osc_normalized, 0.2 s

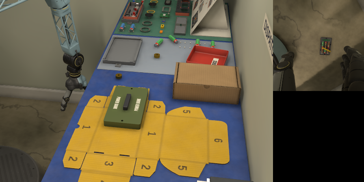R 574 326 380, 0 0 -100, 98 18 0, 152, tips 0 -93 176, 30 91 178, 0 91 178, -30 91 178. Base. Camera 179 -1348 1610, 34 75 -57, 91 -41 0

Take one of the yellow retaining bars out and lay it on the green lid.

[0.178, -0.126, -0.197, 0.000, 0.000, 0.000, -1.00, 0.000, 0.000, 0.000, 0.000, 0.000, 0.000, 0.000, 0.000, 0.000, 0.000, 0.000, 0.000, 0.000, 0.000, 0.000]
